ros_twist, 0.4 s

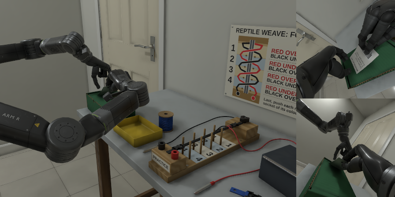R 594 -27 133, 0 82 -58, -2 58 82, 0, tips 15 40 124, 24 50 126, 6 50 125, -10 43 56, -22 42 51. L 596 65 115, 2 0 -100, -100 -1 -2, 30, tips 15 -24 124, 24 -69 125, 7 -70 125, -10 -40 66, -21 -39 60. Base. Camera 232 -965 440, 47 81 -34, 86 -50 -1

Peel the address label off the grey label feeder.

right_twist: {linear: {x: 0.001, y: -0.022, z: -0.046}, angular: {x: 0.00, y: 0.00, z: 0.00}}
right_gripper: {position: 0.000}
right_thumb: {thumb_x: 0.000, thumb_y: 0.000, thumb_z: 0.000}
right_index: {index_x: 0.000, index_y: 0.000, index_z: 0.000}
right_middle: {middle_x: 0.000, middle_y: 0.000, middle_z: 0.000}
right_ring: {ring_x: 0.000, ring_y: 0.000, ring_z: 0.000}
right_little: {little_x: 0.000, little_y: 0.000, little_z: 0.000}
left_twist: {linear: {x: -0.002, y: -0.046, z: -0.053}, angular: {x: 0.00, y: 0.00, z: 0.00}}
left_gripper: {position: 0.030}
left_thumb: {thumb_x: 0.000, thumb_y: 0.000, thumb_z: 0.000}
left_index: {index_x: 0.000, index_y: 0.000, index_z: 0.000}
left_middle: {middle_x: 0.000, middle_y: 0.000, middle_z: 0.000}
left_ring: {ring_x: 0.000, ring_y: 0.000, ring_z: 0.000}
left_little: {little_x: 0.000, little_y: 0.000, little_z: 0.000}
cmd_vel: {linear: {x: 0.000, y: 0.000}, angular: {z: 0.000}}
